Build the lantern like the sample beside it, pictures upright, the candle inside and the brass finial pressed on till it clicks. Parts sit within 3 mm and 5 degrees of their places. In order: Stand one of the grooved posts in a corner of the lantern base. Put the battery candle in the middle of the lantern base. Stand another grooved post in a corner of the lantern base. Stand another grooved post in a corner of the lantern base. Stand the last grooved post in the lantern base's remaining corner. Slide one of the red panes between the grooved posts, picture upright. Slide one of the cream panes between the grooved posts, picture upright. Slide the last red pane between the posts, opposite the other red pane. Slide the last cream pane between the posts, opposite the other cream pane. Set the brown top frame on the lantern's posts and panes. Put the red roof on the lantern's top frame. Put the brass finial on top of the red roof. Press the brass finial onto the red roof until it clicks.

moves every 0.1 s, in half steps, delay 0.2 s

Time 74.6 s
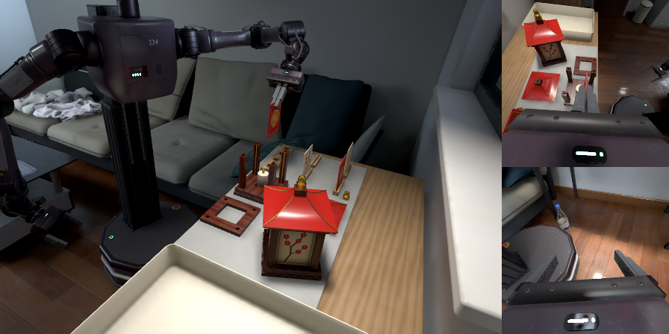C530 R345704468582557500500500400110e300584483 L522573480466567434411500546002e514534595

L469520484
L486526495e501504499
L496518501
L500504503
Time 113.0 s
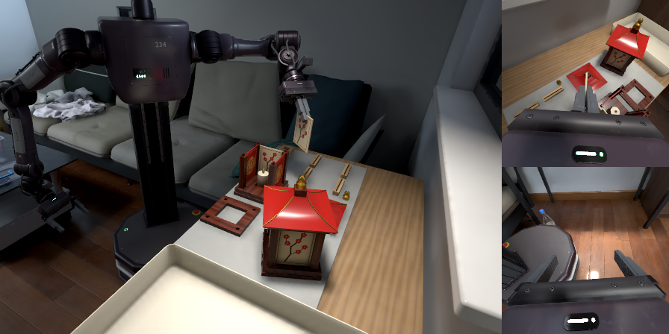C530 R337704485577557473468500405110e300584514 L548579470529567432408499460002e530545592

L427470469500464500500e519404368
L424468469500462500500e497378353
L427468472500464500500e462358358
L432472473500466503500e427350374
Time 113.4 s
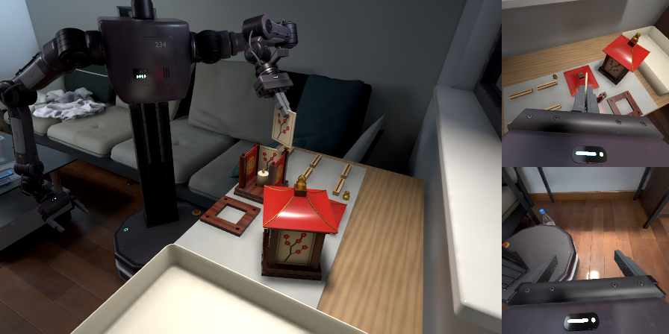C530 R337704485577557473468500405110e300584514 L532573462547567442422500437002e537530569

L436476477499466501500e402362391
L437484478500468500500e388388397
L443504481500472500500e392424407
L454530484499478501500e408454422
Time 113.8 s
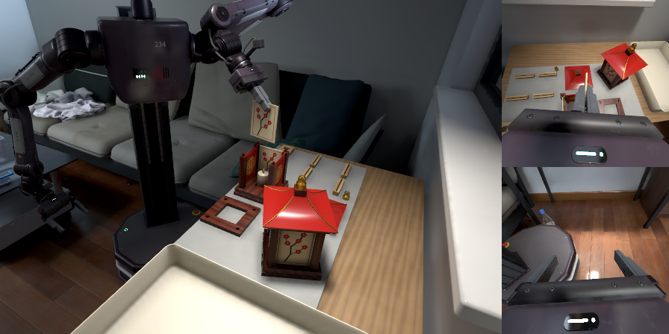C530 R337704485578557474468500405110e300584514 L519568457558567454439500421002e523499542

L470544491499486501500e428476442
L486542497501494501500e450486463
L497530503501498501500e469492481
L500514503
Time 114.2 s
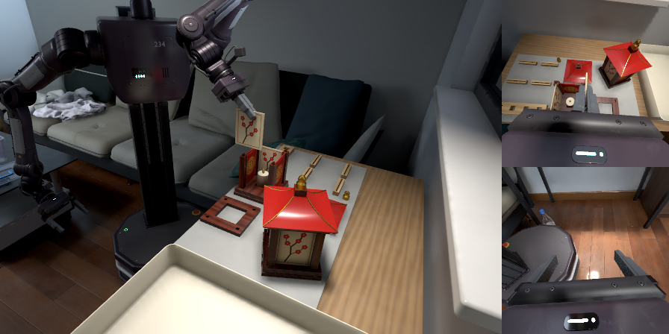C530 R337704485578557474468500405110e300584514 L508572453566566465453500412002e502487525

L500504503
hold
hold
hold
hold
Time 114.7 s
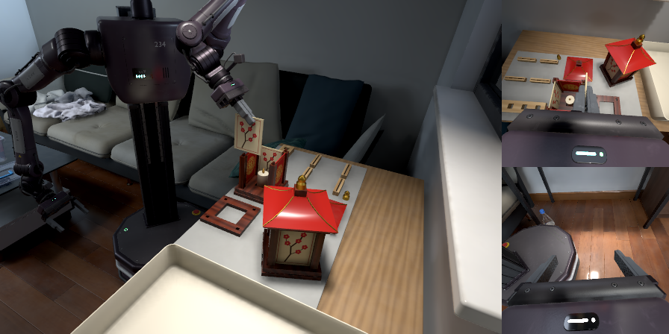C530 R337704485578557474468500405110e300584514 L508577453566567466454500411002e498486523

L504500504
hold
hold
L500498503
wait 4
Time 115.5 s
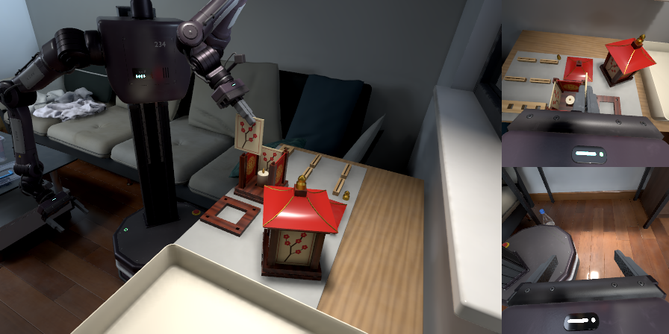C530 R337704485578557473468500405110e300584514 L508577453566567466454500411002e499486523

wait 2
L514500497
L527500492
L537502488
L537506488
L525514491
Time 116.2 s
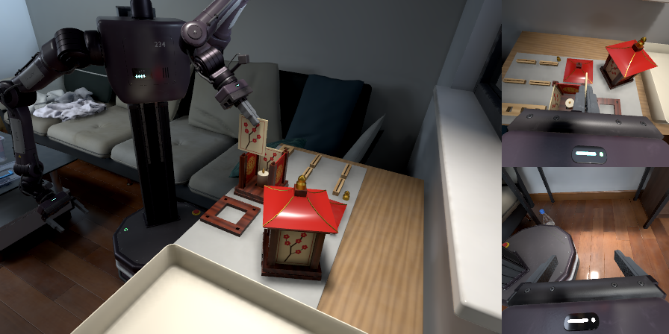C530 R337704485578557473468500405110e300584514 L512577452566567466454500411002e500487523

L511520497
L503522500
L500518503
L500510503
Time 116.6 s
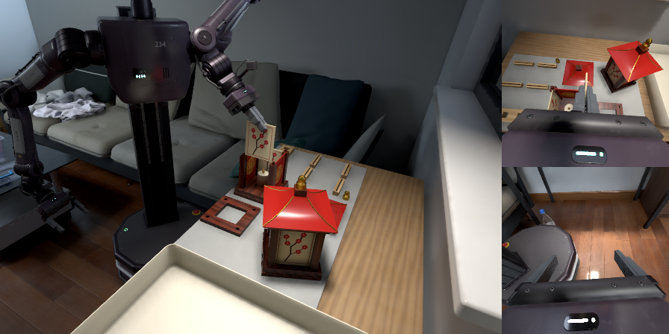C530 R337704485578557474468500405110e300584514 L517581449566567466454500411002e503489522

hold
hold
L501498504
L501502504
L500518503
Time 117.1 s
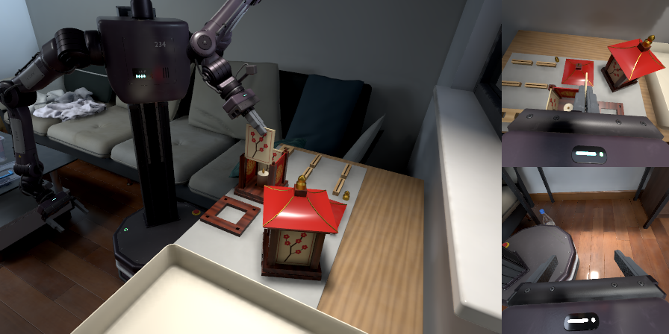C530 R337704485578557473468500405110e300584514 L516583449566567466454500411002e503490521

L500538503e494514475
L500560503e494524463
L500576503e496538455
L501584504e496546452
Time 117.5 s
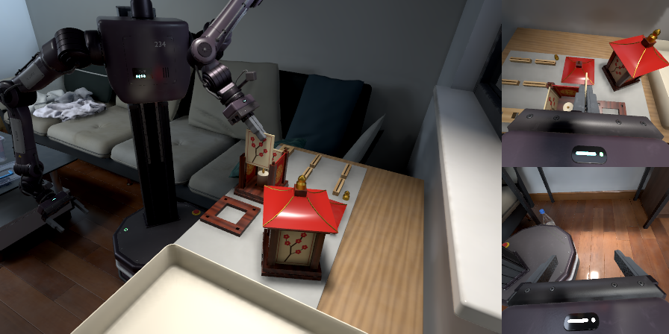C530 R337704485578557473468500405110e300584514 L516587450566567466454500411002e503492518

L500580503e498548453
L500564503e508548466
L500544503e519546480
L501522504e515528493
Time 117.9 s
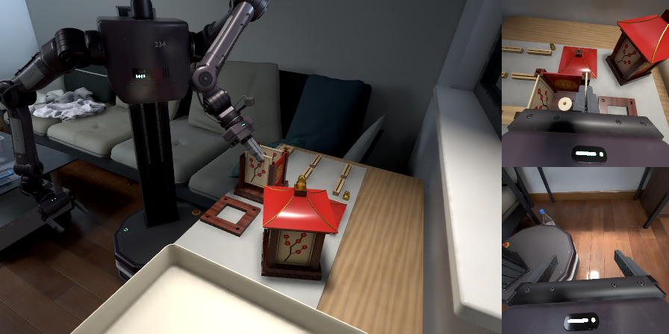C530 R337704485578557474468500405110e300584514 L516606449566567466454500411002e502501508

Le507512498
hold
hold
L500502503500498500514
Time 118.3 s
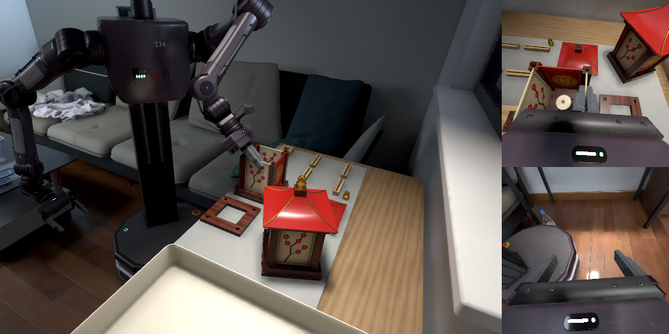C530 R337704485578557473468500405110e300584514 L516610450566567465454500411002e505507506

hold
hold
hold
hold
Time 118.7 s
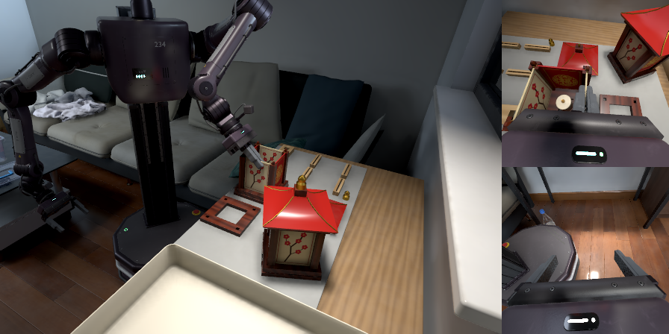C530 R337704485578557473468500405110e300584514 L516610450566567466454500411004e505507506

hold
L499496504
L492486509
L482474513500500500536
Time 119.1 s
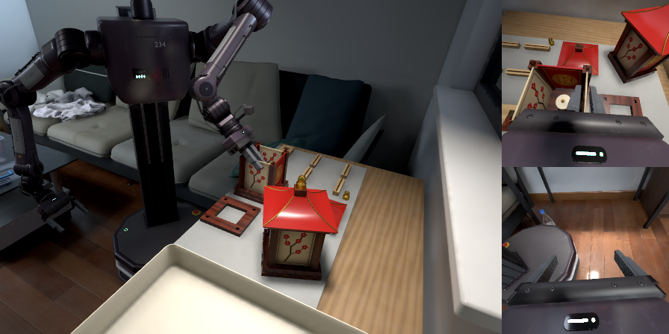C530 R337704485578557473468500405110e300584514 L516611450566567466454500411016e505508505

L478462512
L482454507
L483462495499500501500
L478476479500500503500
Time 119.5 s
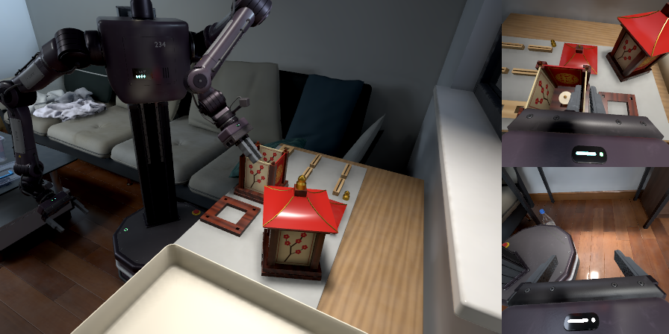C530 R337704485578557473468500405110e300584514 L512605451566567466454500411020e504504507

L465494458
L452508446503500503500e455516457
L447522437e448526450
L444534434501502504500e445538447
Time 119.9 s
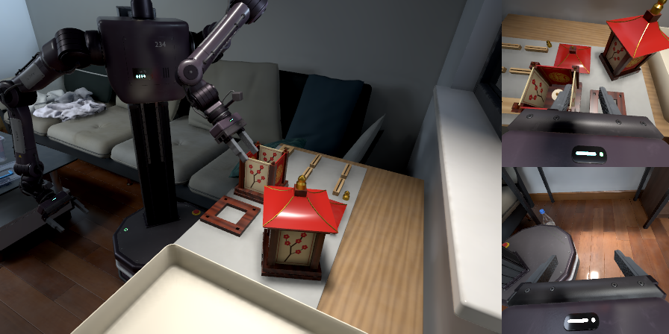C530 R337704485578557473468500405110e300584514 L506601445565568466454500411052e500503506

L445546436501502504500
L449552440
L451560444500500503500
L455564448501502504500
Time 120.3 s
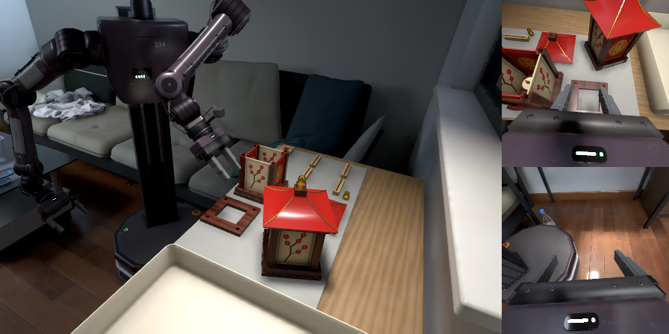C530 R337704485578557474468500405110e300584514 L495608432564570467454500411052e489510495

L464564460e467572471
L475560474e477570478
L490548487499500501500e493556487
L497534497e507544496
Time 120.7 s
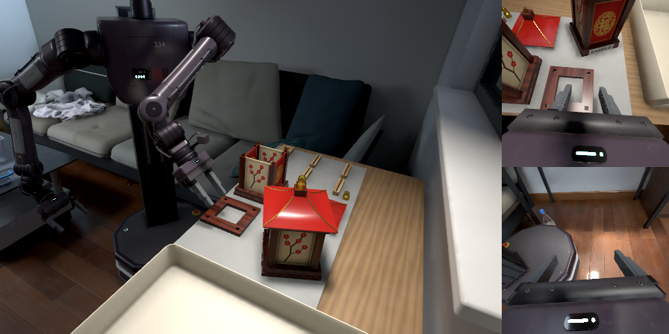C530 R337704485578557474468500405110e300583514 L484624420562572468453501411052e479525486

L500518503
hold
L501498501
hold
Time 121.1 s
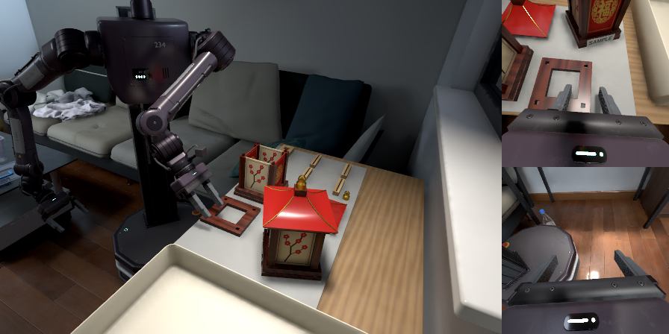C530 R337704485578557474468500405110e299583514 L483630418562572468454500411052e479535485

L501500501
L510508498
L518518493
L527526490e510532498
L527530490e516540501
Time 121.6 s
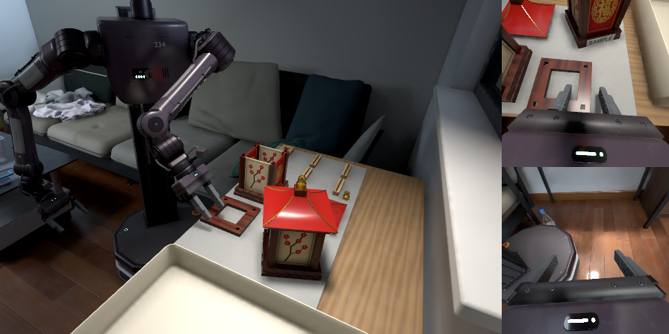C530 R337704485578557473468500405110e299583514 L485631418562572468454500411052e479535485

L525528491e516538501
L520520494e514530503
L511508497e509520503
hold
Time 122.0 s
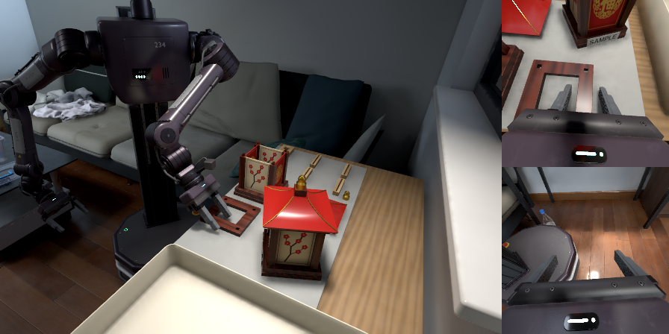C530 R337704485578557474468500405110e299584514 L490638415562572468454500411052e482542485

hold
L500498503500500500460
L500500503500500500460
L500500503500500500460
hold
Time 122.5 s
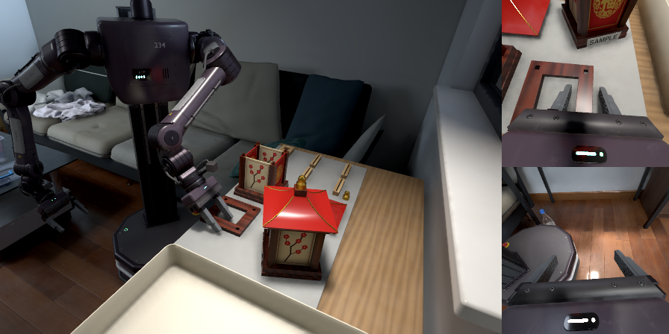C530 R337704485578557474468500405110e299583514 L491638414562572468454500411052e483545485

L501498501500500500460
L501498501500500500470
L500494503
L500480503
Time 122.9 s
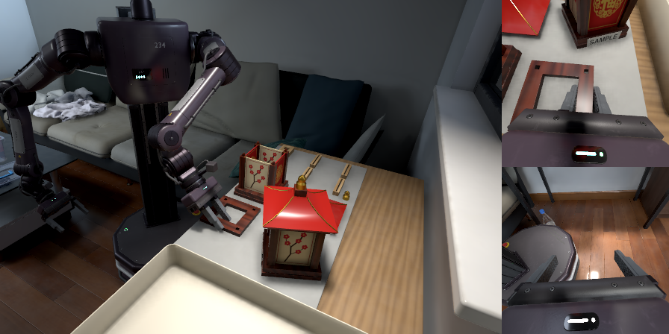C530 R337704485578557474468500405110e299583514 L491639414562572468454500411029e483545485

L501460504
L503436503
L500414503
L500402503
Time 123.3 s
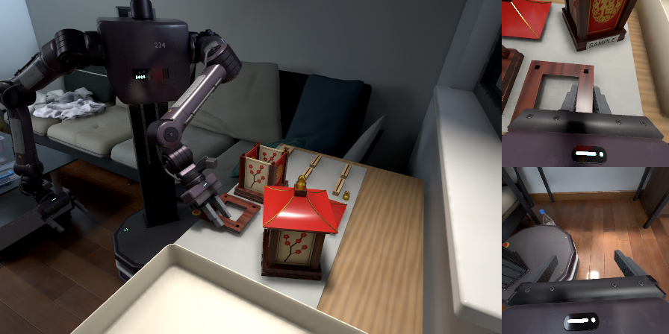C530 R337704485578557474468500405110e299583514 L491635414562572468454500411029e484542485

L500396503e503430511
L503396506500500500500e490410516
L509398514e489406523
L519410529e501412534
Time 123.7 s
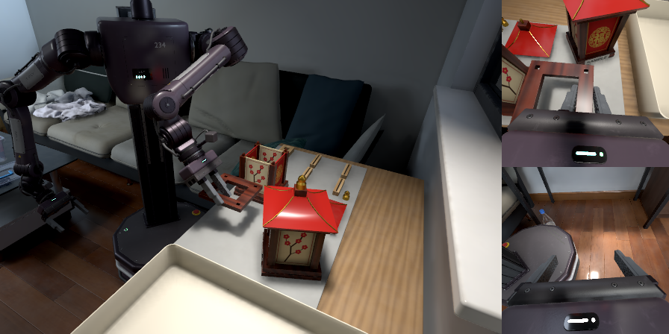C530 R337704485578557473468500405110e299584514 L491615414561572468453500412029e487529488

L530426546e522428541
L544454564e536440546
L554480577e540448550
L557502585e549466550
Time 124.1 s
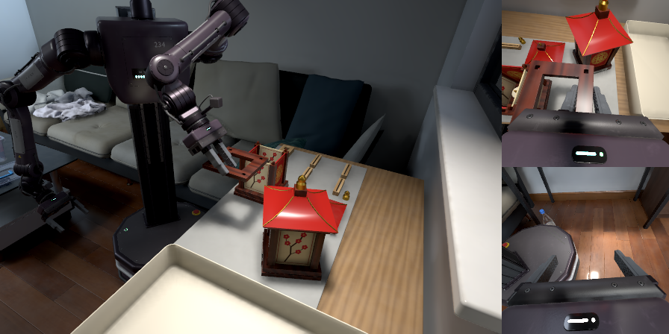C530 R337704485578557473468500405110e300584514 L494595420562572467453500412029e489509495

L555514587e555482547
L554520580e552492544
L548518571500498500500
L533514555
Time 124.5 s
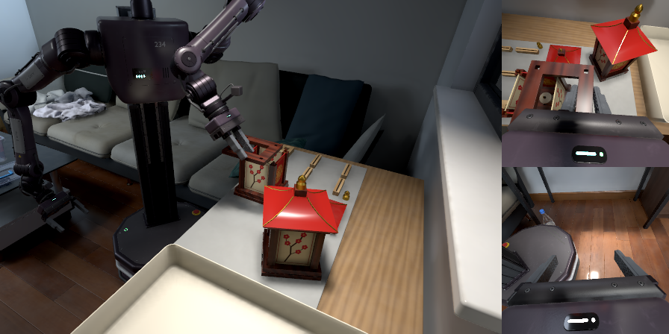C530 R337704485578557473468500405110e300584514 L506595437561572467453500412029e500501507

L523508536
L512502520
hold
hold
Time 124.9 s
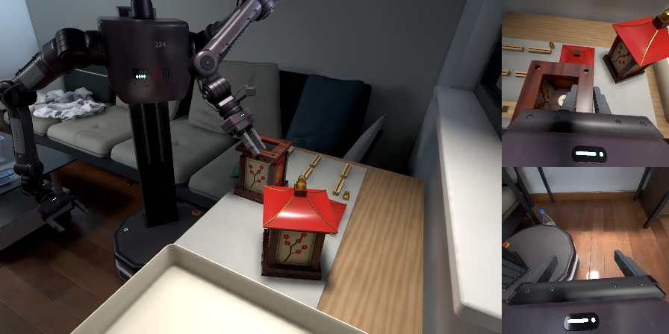C530 R337704485578557473468500405110e300584514 L514598449561572468454499411029e508501514

hold
hold
hold
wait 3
L503512503
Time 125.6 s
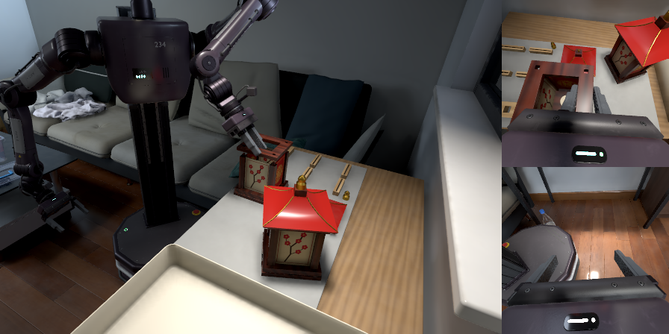C530 R337704485578557473468500405110e300584514 L515598450562572468454500411029e509501515

L503524503501500499500
L501526504
L500520503
L500512503
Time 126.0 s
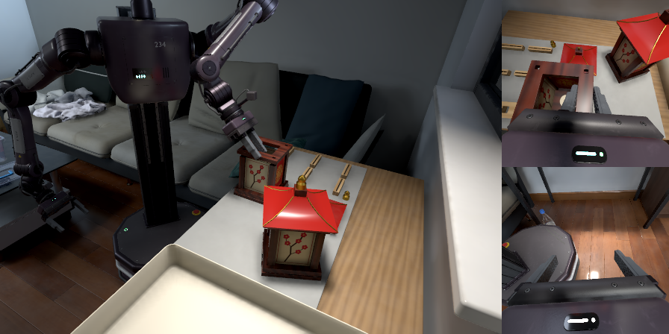C530 R337704485578557473468500405110e300584514 L515601450562572468454501411029e509502513

hold
hold
hold
L500502503500500500515
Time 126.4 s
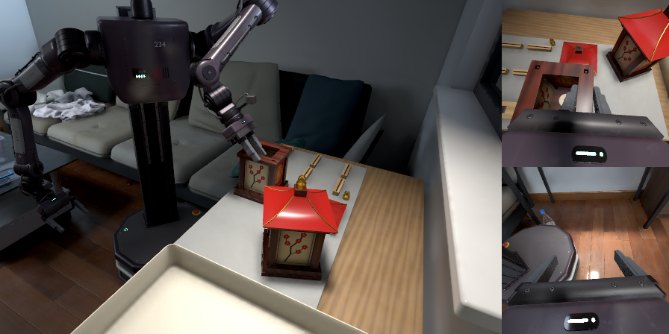C530 R337704485578557473468500405110e300584514 L515603450562572468454500411029e508504512

hold
hold
hold
L501498501
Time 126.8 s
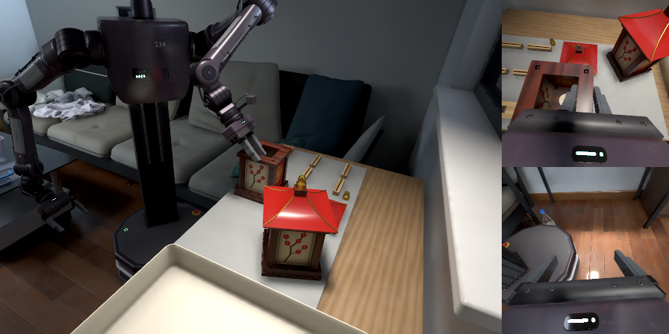C530 R337704485578557473468500405110e300584514 L515604450562572468454501411037e508504512

hold
L494490506
L483476512
L480462512499502501504
L487452507499504501500e495470523
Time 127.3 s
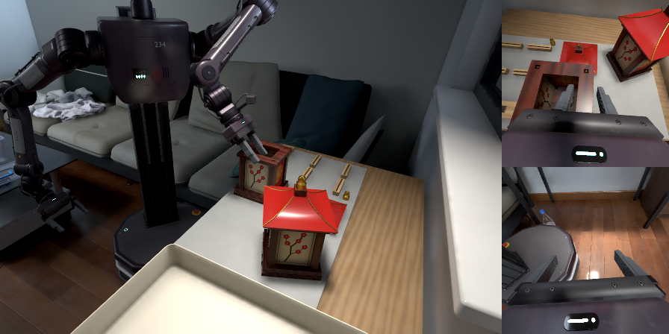C530 R337704485578557473468500405110e300584514 L515603450562572468454501411044e508504512

L501456496500508500500
L517472480499516499500
L529488467499526499500e537510536
L537496458499532499500e560534544
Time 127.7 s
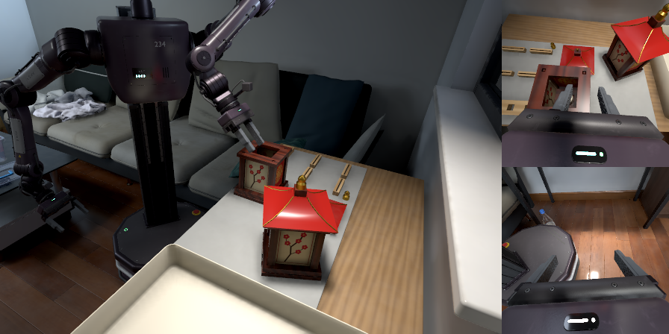C530 R337704485578557473468500405110e300584514 L512594451561572466451500413048e508498516

L539502457500536500500e574552552
L540504458500538500500e573560560
L542506465499538499500e568564565
L542508468497538497500e559568568
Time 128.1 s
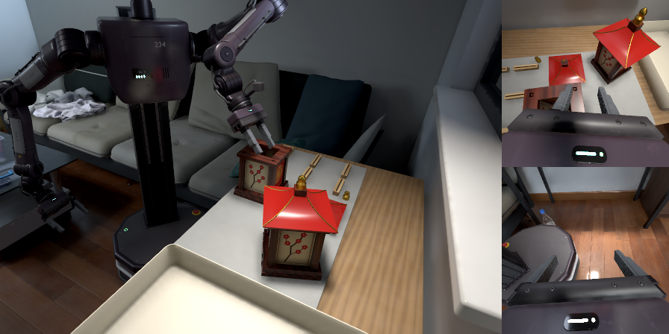C530 R337704485578557473468500405110e300584514 L519593442552571453433500426048e520504526

L541510472497538500500e549568567
L541512478497538500500e539566566
L542514482496540499500e528556558
L542518488497540500500e519548549
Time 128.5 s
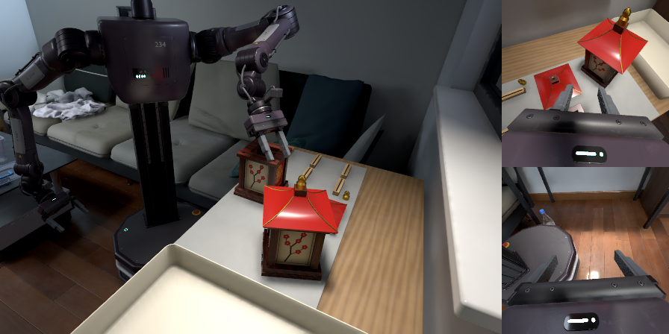C530 R337704485578557473468500405110e300584514 L528595434537571440415500448048e532518539

L541518492497538500500e513542538
L542522496499538499500e509532528
L541524501499540499500
L541526506497540500500
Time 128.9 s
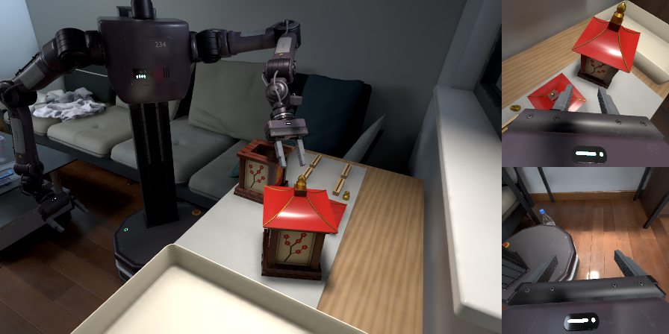C530 R337704485578557473468500405110e300584514 L537599430519569430403500474048e537529550

L543530513497538500500
L544532518497536500500e503524500
L544536523499538501500e503524494
L546538528499538501500
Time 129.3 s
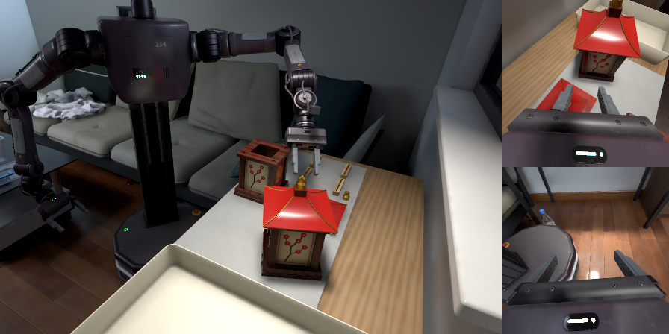C530 R337704485578557473468500405110e300584514 L547605431498568427400500503048e538533554

L543536530497536500500
L539536532497534500500
L533530529500528500500
L523522522500520500500
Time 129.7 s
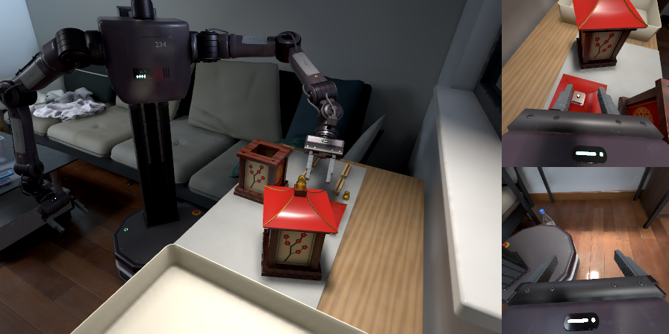C530 R337704485577557473468500405110e300584514 L557613437477567430405500531048e538538550

L512510514500512500500
L504504507500504500500
hold
hold
